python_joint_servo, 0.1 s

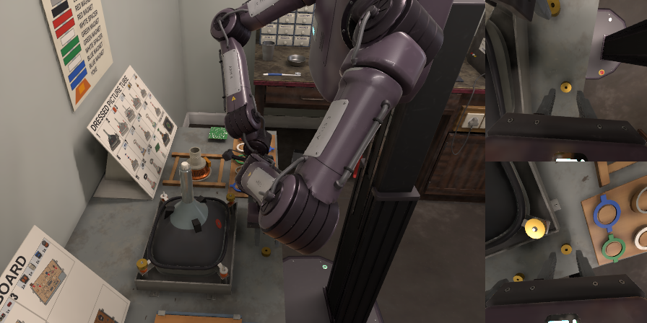R joints 58 15 -121 95 -53 -34 7, 249 -36 52, 0 0 -100, -33 -94 0, 38. L joints 39 39 -101 105 -51 -47 48, 222 118 53, 0 0 -100, -100 7 0, 41. Torso joints 881. Base. Camera 322 775 834, -3 -79 -61, -100 3 2
right.servo_j([1.020, 0.253, -2.112, 1.660, -0.921, -0.589, 0.124])
right.gripper.move(0.038)
left.servo_j([0.681, 0.685, -1.763, 1.831, -0.883, -0.828, 0.837])
left.gripper.move(0.041)
torso.move(0.881)
base.move(0.000, 0.000, 0.000)

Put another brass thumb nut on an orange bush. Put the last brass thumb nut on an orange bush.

right.servo_j([1.007, 0.249, -2.123, 1.634, -0.896, -0.587, 0.103])
left.servo_j([0.674, 0.677, -1.772, 1.802, -0.849, -0.819, 0.808])
